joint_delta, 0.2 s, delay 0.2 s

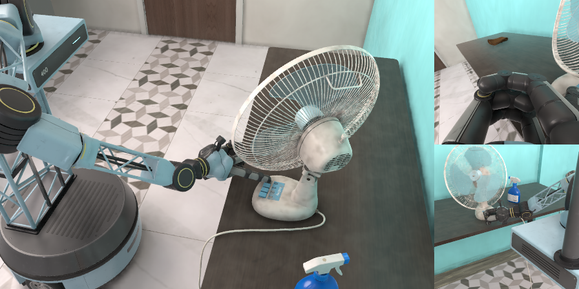R joints 60 90 50 98 51 28 -54, 789 -12 63, 56 79 -27, 78 -61 -17, 73, tips 0 30 123, 30 -25 119, 0 127 155, -30 -25 119. Torso joints 535. Camera 942 -992 976, -18 73 -66, 97 23 -1

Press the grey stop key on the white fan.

R506481502518505502517499t500500501i500500500m500499500r500500500
